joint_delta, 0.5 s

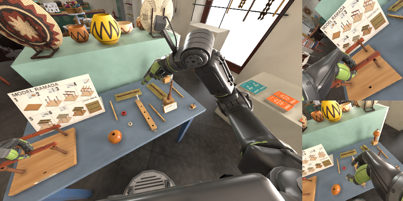R joints 68 29 -38 125 59 -101 103, 443 -33 1172, 4 68 -73, 95 -25 -18, 19, tips 15 23 124, 15 71 125, 6 43 74, -10 40 66, -22 39 60. L joints 87 115 -108 119 -119 38 -146, 306 526 919, 1 -2 -100, -96 -29 -1, 5, tips 15 -36 124, 23 -56 125, 6 -55 125, -10 -43 56, -21 -40 53. Torso joints 451. Base. Head -8 48. Camera 100 -9 1419, 67 -10 -74, -14 -99 0

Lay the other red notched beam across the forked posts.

R502499501499502499500500t500500500i500500500m500500500r500500500l500500500 L494489473489471474525495t499485494i499507497m500508496r500500500l501500500 T499 B500500500
